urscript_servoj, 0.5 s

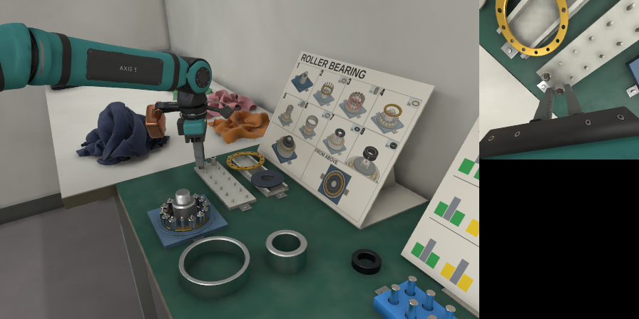R joints 2 18 90 0 71 -130, 828 -24 35, 0 0 -100, -78 -62 0, 23. Camera 194 -679 486, 69 57 -45, 61 -79 -6
servoj([0.0313, 0.3178, 1.5701, 0.0001, 1.2475, -2.2713])
rq_move(202)

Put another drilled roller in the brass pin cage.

servoj([0.0315, 0.3177, 1.5727, 0.0009, 1.2455, -2.2714])
rq_move(235)
